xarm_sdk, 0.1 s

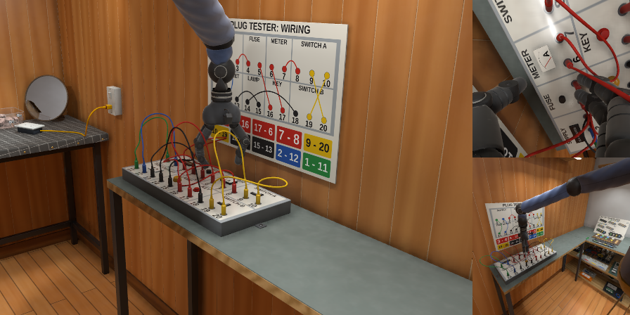R 899 88 100, 0 0 -100, -96 28 0, 80, tips 0 -52 177, 15 51 178, -15 51 179. Base. Camera 244 -1148 546, 47 83 -30, 87 -49 1
arm.set_servo_cartesian([898.8, 88.4, 100.3, -179.8, 0.1, -106.2])
arm.set_gripper_position(446)
arm.move_thumb(0.0, -51.6, 176.5)
arm.move_index(15.2, 50.5, 178.2)
arm.move_middle(-15.2, 51.2, 179.5)
base.move(0.0, 0.0, 0.0)

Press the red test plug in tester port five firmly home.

arm.set_servo_cartesian([898.8, 88.0, 101.0, -179.6, 0.0, -106.1])
arm.set_gripper_position(456)
arm.move_thumb(0.0, -51.6, 176.6)
arm.move_index(15.2, 51.0, 177.5)
arm.move_middle(-15.2, 54.2, 178.5)
base.move(-0.1, 0.0, 0.0)
